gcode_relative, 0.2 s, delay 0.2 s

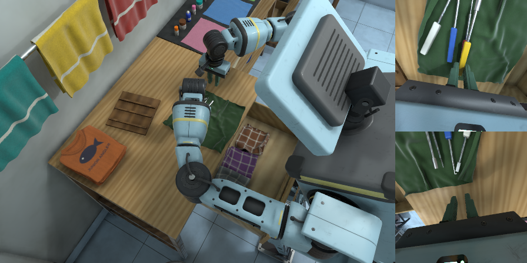R 584 -187 856, -1 0 -100, 100 1 -1, 19. L 562 7 842, 1 -1 -100, -99 11 -1, 12. Base. Camera 263 494 1811, 24 -41 -88, -87 -48 -2

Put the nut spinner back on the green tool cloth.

T2 G91 G1 X-1.8 Y-0.3 Z-6.7 A0.1 B-0.3 C0.3 S9.2
